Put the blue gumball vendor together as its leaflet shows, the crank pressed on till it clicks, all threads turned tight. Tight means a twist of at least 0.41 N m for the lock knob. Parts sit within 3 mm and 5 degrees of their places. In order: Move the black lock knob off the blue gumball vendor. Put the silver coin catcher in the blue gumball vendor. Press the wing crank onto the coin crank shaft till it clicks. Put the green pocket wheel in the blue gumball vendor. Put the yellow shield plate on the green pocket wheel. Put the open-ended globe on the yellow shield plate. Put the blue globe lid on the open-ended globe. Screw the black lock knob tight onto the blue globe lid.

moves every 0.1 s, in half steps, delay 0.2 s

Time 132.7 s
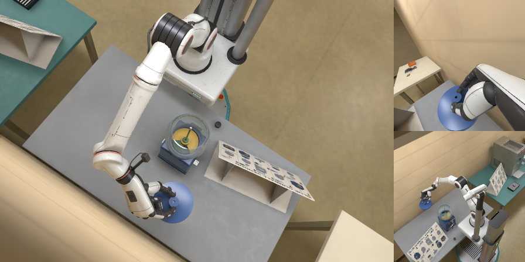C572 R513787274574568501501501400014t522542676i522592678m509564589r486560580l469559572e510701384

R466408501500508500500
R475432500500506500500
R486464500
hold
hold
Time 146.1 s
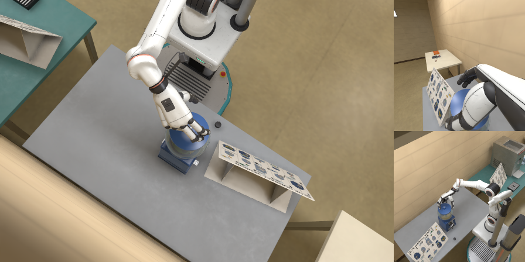C572 R544774350554583512532493406098t521505677i534622678m508625678r486557594l470555585e535684457

R589554558488454527500t500511500i500495500m500488500
R580568552488456524500t500510500i500495500m500495500
R573582545489458523500t500503500m501495500
R564594534489462523500t500503500
R556604526489464520500t501503500i500498500m500498500
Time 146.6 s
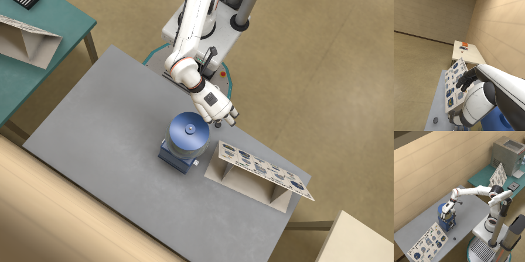C572 R566791364524595518570496428068t521522677i534610678m509611678r486557594l470555585e540683461

R544608518490468519500t500499500i500499500
R536612509489470517500t500503500i500498500m500498500
R531614502490472516500t500501500i500501500m500500501
R527616495492474514500i500501500m500501500
R521614490490476513500i500501500m500501500
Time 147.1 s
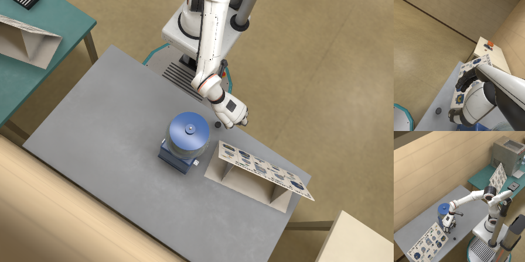C572 R577822367500599514588507453063t521524677i534608678m509608678r486557594l470555585e543687445

R515614487489478511500
R512612484490480510500
R508602483492484509500
R504582484493488507500
R503558489494492506500
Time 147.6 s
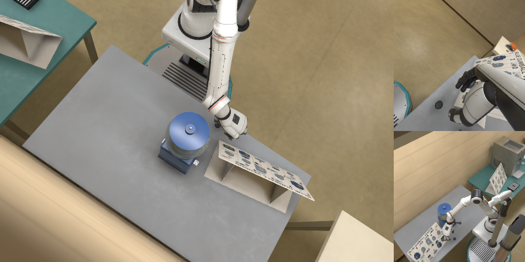C572 R581854362485599507595516473064t521524677i534609678m509609678r486557594l470555585e549699421

R500526494494496503500
R499506499
hold
hold
hold
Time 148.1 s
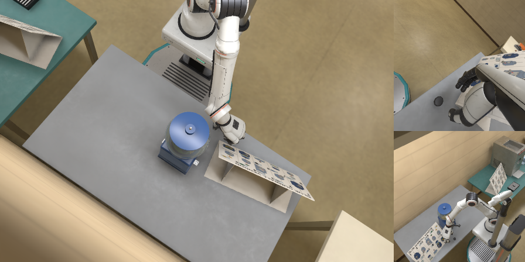C572 R581860361483598504595518475064t521524677i534609678m509609678r486557594l470555585e551703416

hold
R499500499
hold
hold
hold
R493512527t500504500i500496500m500496500
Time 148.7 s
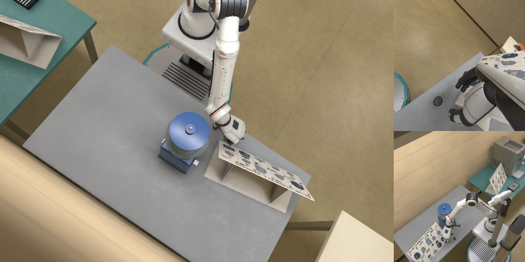C572 R581860360483598504595518475064t521524677i534609678m509609678r486557594l470555585e551704415

R487526551501500499500t500505500i500495500m500495500
R485536558i500495500m500495500
R487538545t500504500i500495500m500495500
R489538531t500504500i500495500m500495500
R492534517i500495500m500495500
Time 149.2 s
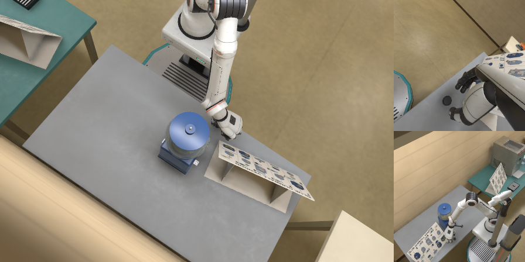C572 R578867370483598505595517475053t522529677i534603678m509603678r486557594l470555585e550705414

R496520507t500504500i500495500m500495500
Rt500504500i500495500m500495500
Rt500504500i500495500m500495500
Rt500504500i500495500m500495500
Rt500504500i500495500m500495500
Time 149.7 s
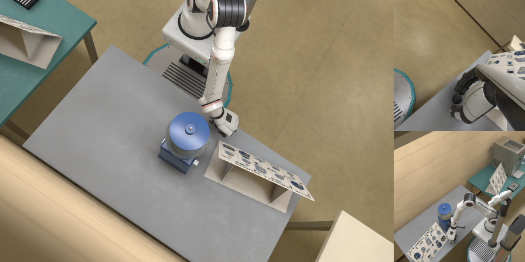C572 R577872372483598505595517475040t522534677i534596678m509596678r486557594l470555585e550708411

Rt499505500i500495500m500495500
Rt499505500i500495500m500495500
Rt500505500i500495500m500495500
Rt500501500i500495500m500498500
Ri500495500m500500499
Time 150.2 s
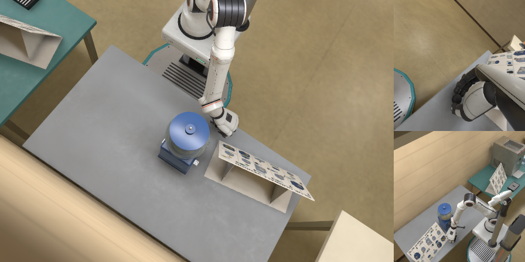C572 R577872372483598505595517475026t521541677i534588678m509588678r486557594l470555585e550708411

Rt500506498i499498499m500497498
Rt501515496i499497498m500494497r500501496l501501497
Ri499497498m500494498r500500496l501501496
Rt501514497i499494498m500493498r500500496
R499494501i499493498m499492498r500500496l501501496
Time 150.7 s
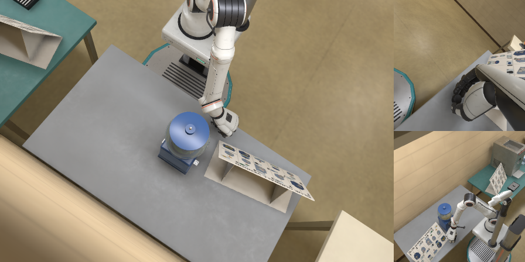C572 R577872372483598505595517475022t521543676i534586678m509587678r486557591l470556582e550708411

R499472501t501514497m499492497r500500496
R499446501r500501496l501501497
R497426497t501515496i498492498m500491497r500501496l500501497
R496416490500498500500t502517495i498491497m500490496r500501496l500501497
R494402483501498499500t502519495i498490497r500501496l500501497
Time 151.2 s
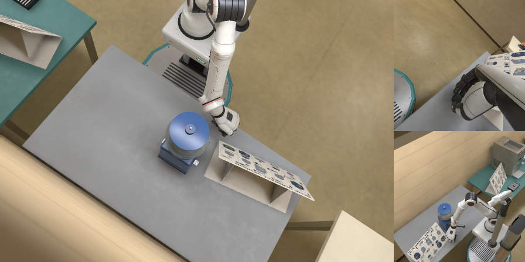C572 R577865372484599504595517475022t521543676i534586678m508587678r486557586l470557577e549701418

R491388478501498499500r500501497l500501497
R487384473r499501497
R488384472503498500500
R490386468503496500500r499502499
R488384463503496500500
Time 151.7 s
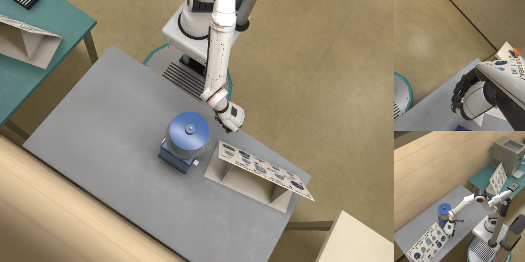C572 R575836366485599503596515477021t522544676i534586678m509587678r486559580l469559573e545690437

R485388461503496500500
R484390456
R482392452503496500500
R479394447501494499500
R474398438501494499500
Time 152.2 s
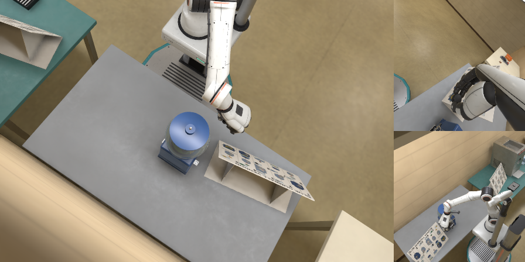C572 R572806356486599503597514480021t522544676i534586678m509587678r485560580l469559573e544687445

R466404434501494499500
R454418427501494499500
R441430426500492497500
R421446432500492497500
R404456444500492497500
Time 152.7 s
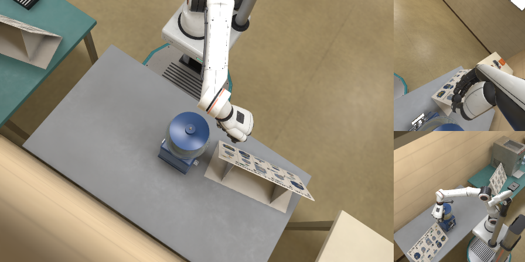C572 R561780336488599502598512487021t522544676i534586678m509587678r485560580l469559573e541691435

R395464462500492497500t501518495m499489495r500501499
R394470481499494499500
R412476496500496500500
R436480502
R465488502501498501500
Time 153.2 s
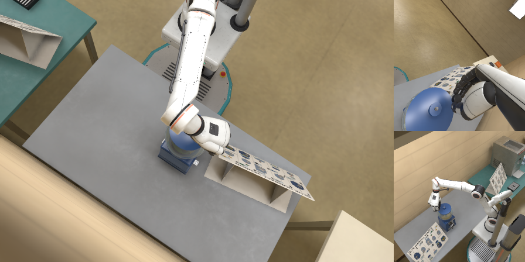C572 R536770327491600500599509493021t521544676i534585678m508586678r486561580l469559572e531697425

hold
hold
R500498503
hold
hold
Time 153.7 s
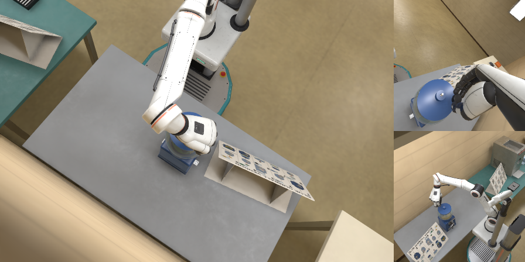C572 R532769327491600501599509494021t521544676i534585678m508586678r486561580l469559572e530698423

R499498504
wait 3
R500498528
R502498552
R502496558499500501500t500518495
R502496547
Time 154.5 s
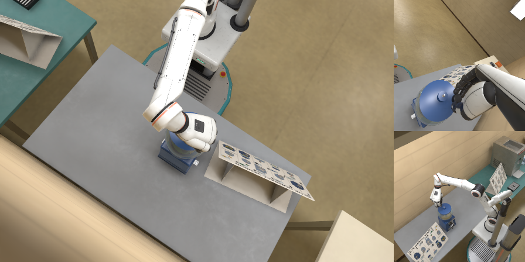C572 R532769334491600501599510494021t521544676i534586678m508586678r486561580l469559572e531695429

R500500528500500500500
R499504513
R499508504
R500510503
R500512503
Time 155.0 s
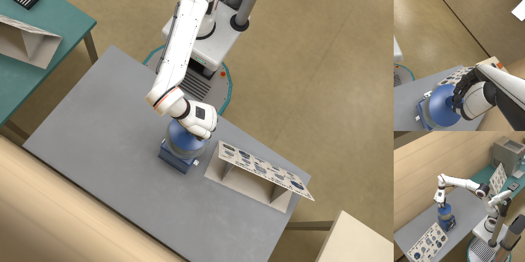C572 R532771339490600500599510494021t521544676i534585678m508586678r486561580l469559572e532692434

R500512503
R500508503
hold
hold
hold
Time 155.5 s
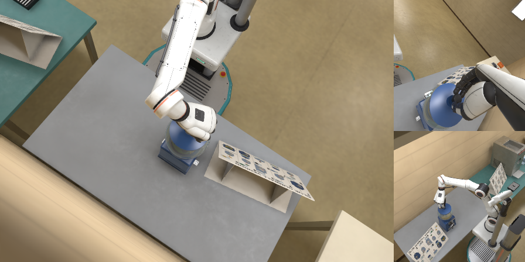C572 R532773338490600500599510494021t521543676i534585678m508586678r486561580l469559572e532692434

R499502504
R499504504
hold
hold
R500502503500520500500
R499502501500544500500
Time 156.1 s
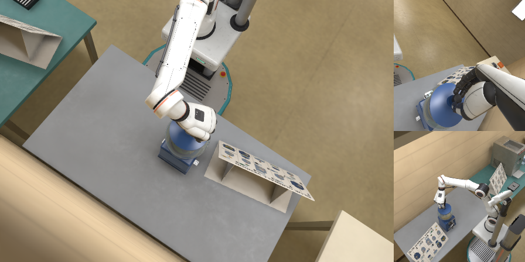C572 R532773339490599500599510494021t521544676i534585678m508587678r486561580l469559572e532692434

R499502501500566500500t502517495i499492497m500489495
R497502500500580500500
R496502501497586500500
R497502503496582501500t503520494i498491497m500488494
R497502503496578501500t503522494i498490497m500486494
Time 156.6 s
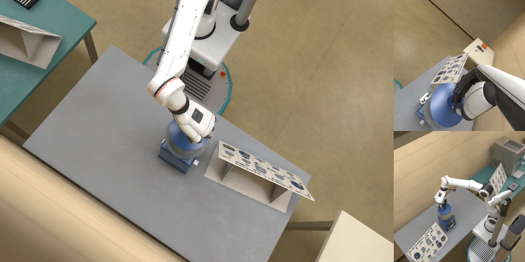C572 R532774338492599507583511445021t519543676i534585677m509587678r486561580l469559572e535686447

R496502501496572501500t504523493i497489496
R494502503497568503500t504525492m499485493
R496502504499562501500t504524493m499485494
R496502504499558501500i498488496
R496502504500556503500t504525492i498487496m499484493
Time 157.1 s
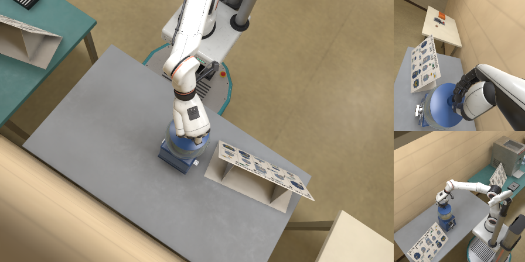C572 R532773338499599510523510403021t520544676i534585678m509587677r486561580l469559572e540683461

R496502504500554503500
R494502506500554503500t504524493i497488496
R494502506500556503500t504523493m499485494
R494504506500558503500t503522494
R494504506501560504500
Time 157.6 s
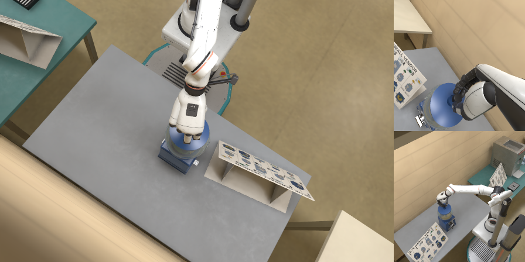C572 R532773338504599509472510405020t521544676i534586678m509587677r486561580l469559572e542683466

R494502506503566503500
R494504506503576503500t502520494i498488496m500486494
R493504507503584503500t502519494i498489496m500487494
R494502509503598503500t501518495i498490497m500488495
R494502509503610503500
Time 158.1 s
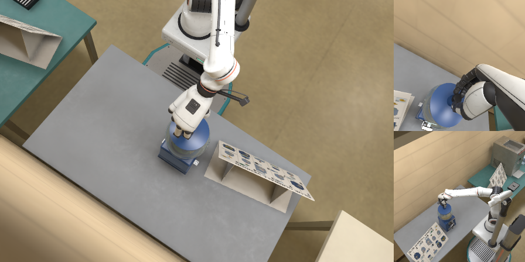C572 R532773338509599505424510436021t522544676i534585678m509586678r486561580l469559572e543684459

R496502510504616501500m499489495
R497502509504616501500i498491497
R497502509506616500500
R500502508506618500500t500517495i498492497m500491496
R500502508504618499500i498493497
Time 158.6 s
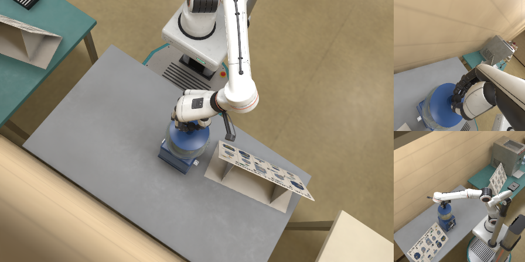C572 R531773338510599495406511533021t522543677i534585678m509586677r486561580l469559572e546691435

R502502507503610500500t501516496
R502502507504588499500t502518495i499493498m499491496
R500502506503564497500t503521494m499490495
R500502506501534499500t503522493i499492497m499489495
R500502506501510499500t503522494i498492497
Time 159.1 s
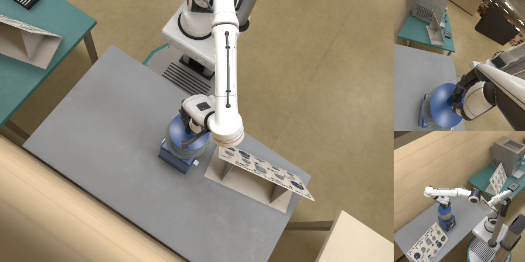C572 R531774339502599490473510596021t520542677i534584677m509585677r486561580l469559572e543701418

Rt503521494
Rt503523493
R500500506499500499500t502517496i499494498m500492497
R500500506491498497500t501505499i500498499m500498499
R500500508486490497500t500499500i500501500m500501500
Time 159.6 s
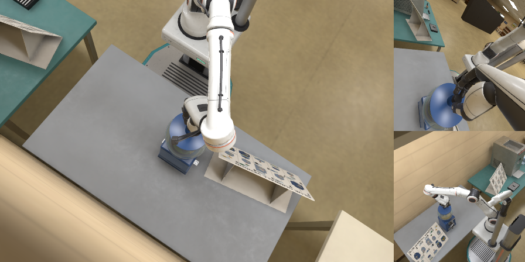C572 R531774339502599489482511598021t520542676i534584677m509585677r486561580l469559572e542701418

R499500507489470497500t500499500i500501500m500501500
R497498503496446499500t499499500i500502500m500502500
R497498500500416500500t499499499i500503500m500503500
R494498500500396500500t499495499i500508500m500509500r500499502l500499502
R494496500500386500500t500493500i500513501m500512501r500499505l501497504
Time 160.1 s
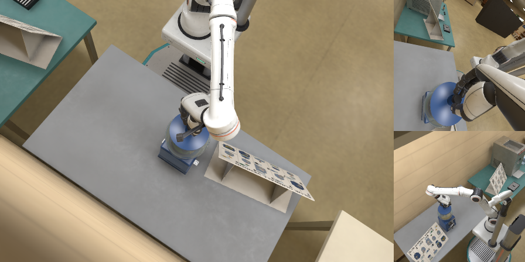C572 R531774339509598484454518587026t521539677i534587677m509587677r486561579l469559572e544695427

R494496500499382501500t501495501i500510501m500509501r500498505l501497507
R497496497499384501500t501499500i500504500r500498509l501499504
R500496497497384500500t501501500l500500503
R500494497497384500500r500501505l500500502
R500494500496390501500r500500503l500500502
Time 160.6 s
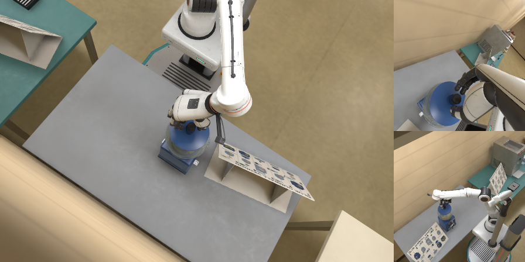C572 R531774338518598502402518500043t521534677i534598678m509599678r486558588l469556579e544686447

R501494499494400500500r500500503l501500502
R501496499496412499500l501500502
R500496500496422499500r500499501l501500502
R500496500496430499500l500500502
R500496500496434499500
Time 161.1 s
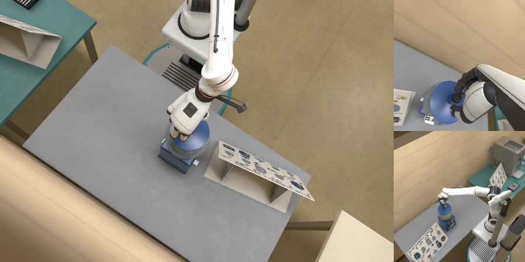C572 R532774338509598516448519417043t521534677i534598678m509599678r486558594l470556582e542684459

R500496500497436497500l500499502
R500496503497440497500l501499501
R501496501497438497500
R501496501499438499500
R501498501500438497500
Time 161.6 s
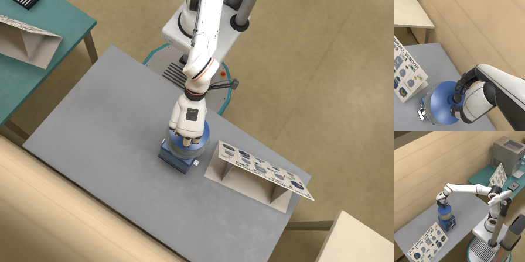C572 R532774338498598518505518402043t521534677i534598678m509599678r486557594l470555585e541684459

R503498503500434497500
R500498503500430497500
R501498504500428497500
R501498504500424497500
R503496506501420496500
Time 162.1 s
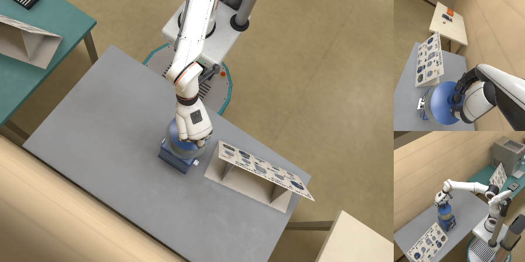C572 R532774338489598514557518420043t521534677i534598678m509599678r486557594l470555584e538685451

R500498506503414497500
R500498506501410499500
R500498506503410500500
R502498507504406499500
R500498506504414499500
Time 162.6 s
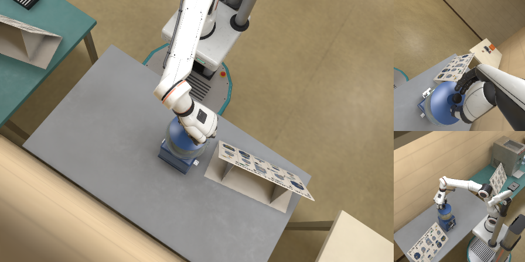C572 R532774338482598499598518493043t521534677i534598678m509599678r486557594l470555584e534691436

R499498504504432499500
R499498504504456501500
R499500504504480501500
hold
hold
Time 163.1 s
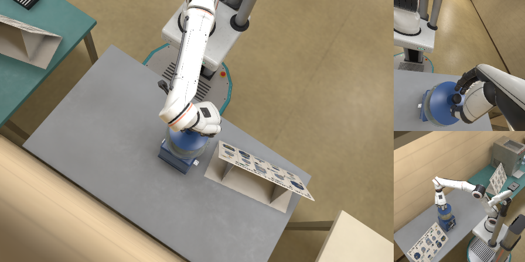C572 R532774338485598491588518545043t521534677i534598678m509599678r486557594l470555584e534696426

Rt500502500m500498500
R499498504500504500500t500507500i500494500m500493500
R499498504500510500500t500512500i500489500m500488500
R500498503500520500500i500489500
R501496501500548500500t501507498i499498499m500497498r500501499l500500499
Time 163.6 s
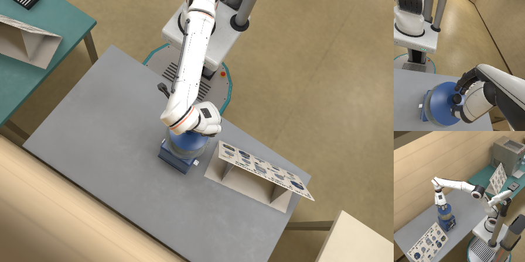C572 R532774339485598492588517544035t521539677i534595678m509594678r486557594l470555584e534696426

R500498500500576500500t502520494i498496498m500494496r500501496l500501497
R500498500497590500500t504533487i497489495m499487493r500500496l501501496
R500496500497592500500t506535486i498486495m499486494r500500496l501501496
R500496500496592499500t506536486i498484495m499484494r500500496l501501496
R500496500496590499500i498484495r500500496
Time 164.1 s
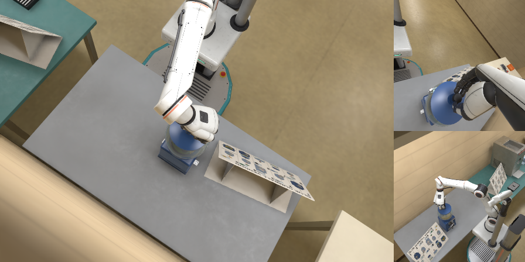C572 R532774338482598505596518479021t519546675i533588677m508588676r486557589l470556580e534691436

R500496500496586501500r500501496l500501497
R499496499496580501500r500501496l500501497
R497496500496574501500
R497498500497570503500t507536486r499501496l500501497
R497498500497566503500
